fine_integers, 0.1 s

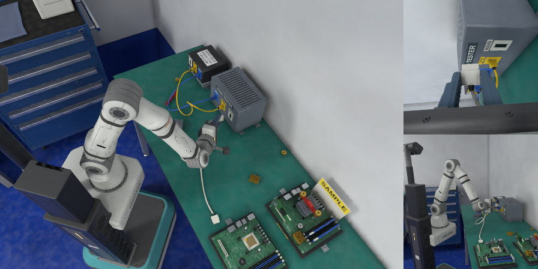R 343 -410 161, 97 -14 -18, -19 -10 -98, 27. Base. Camera -368 -507 1142, 53 12 -84, 25 -97 2
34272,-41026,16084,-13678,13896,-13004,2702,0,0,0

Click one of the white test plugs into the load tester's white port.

38334,-41221,12083,-12840,11791,-12091,0,0,-3,1
